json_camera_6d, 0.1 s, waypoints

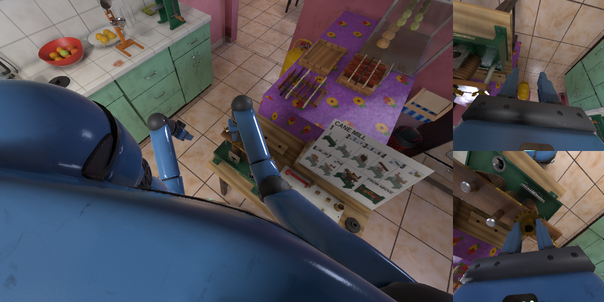R 56 -66 807, 0 45 89, -99 10 -5, 31. L -200 -82 846, 27 12 95, -77 -56 29, 41. Base. Camera 1731, 0 -45 -89
{"right": {"position": [0.056, -0.066, 0.807], "rotation": [0.107, 0.887, -0.449, -0.994, 0.096, -0.046], "gripper": 0.031}, "left": {"position": [-0.200, -0.082, 0.846], "rotation": [-0.570, 0.819, 0.064, -0.775, -0.562, 0.290], "gripper": 0.041}, "base": [0.000, 0.000, 0.000]}

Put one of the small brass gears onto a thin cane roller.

{"right": {"position": [0.056, -0.065, 0.807], "rotation": [0.101, 0.885, -0.454, -0.995, 0.091, -0.044], "gripper": 0.018}, "left": {"position": [-0.200, -0.081, 0.845], "rotation": [-0.572, 0.817, 0.076, -0.773, -0.567, 0.284], "gripper": 0.041}, "base": [0.000, 0.000, 0.000]}
